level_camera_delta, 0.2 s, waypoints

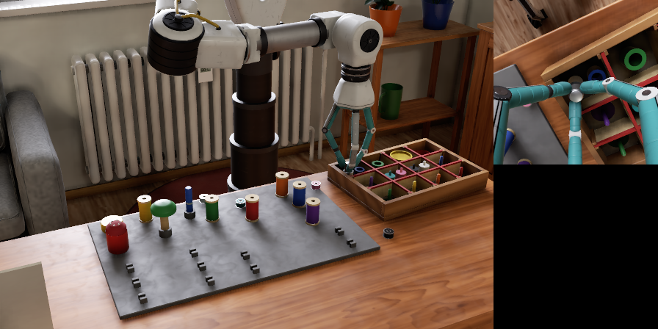R 222 641 1222, 0 100 0, 87 0 -50, 13, tips 0 -12 199, 11 6 198, -12 6 199. Base. Camera 1534, 0 46 89, 100 1 0

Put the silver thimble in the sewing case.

R500500500500500500505t500497500i502501500m497502500 B500500500
